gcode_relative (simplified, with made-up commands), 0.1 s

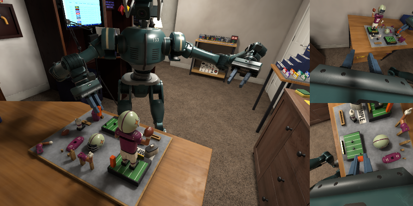R 505 -230 923, 28 41 -87, 83 -56 0, 13. L 534 347 1062, 51 -66 -54, -79 -61 -1, 40. Base. Camera 1091 -107 1306, -84 17 -51, 15 99 7

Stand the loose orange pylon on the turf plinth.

T1 G91 G1 X1.4 Y5.5 Z-8.5 A0.0 B0.0 C0.0 S0.4
